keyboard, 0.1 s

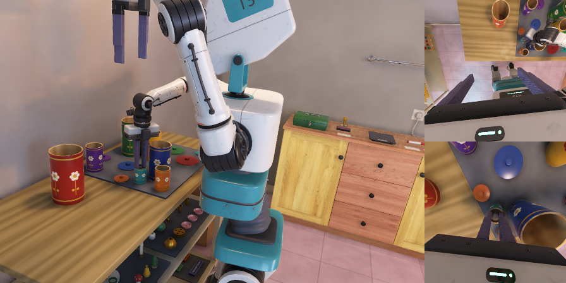R -239 583 1243, -2 100 -1, 80 2 60, 20. L -212 122 952, 0 100 0, 24 0 97, 128. Base. Camera 676, 3 35 94, 100 -9 0

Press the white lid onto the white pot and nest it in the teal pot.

R> z5
